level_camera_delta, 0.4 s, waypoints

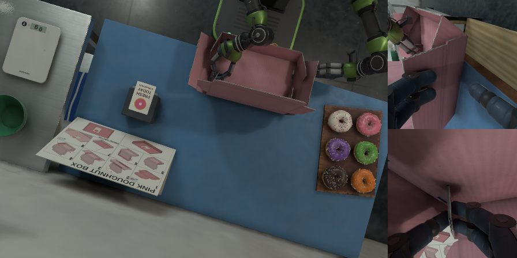R 96 1339 260, -38 64 -66, 86 -1 -50, 0, tips 0 -8 144, 12 5 146, -12 5 146. L 486 1309 261, -87 49 1, 49 87 -12, 38, tips 0 28 146, 12 -27 146, -12 -26 146. Base. Camera 1377, 0 100 3, 100 0 0

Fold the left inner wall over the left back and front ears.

R499510501502500500500t500525485i500478488m500480490 L467491489498500493515t500506500i500489500m500493500 B500500500
